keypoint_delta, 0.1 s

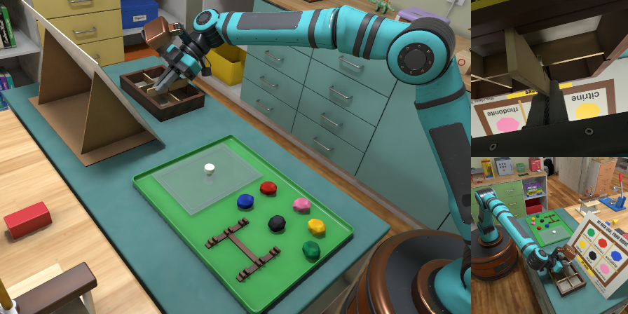R -150 543 929, -58 63 -52, 67 1 -74, 3. Base. Camera 600, 8 63 77, 99 -12 0

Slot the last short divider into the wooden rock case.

R500505501503500496496500503 B500500500
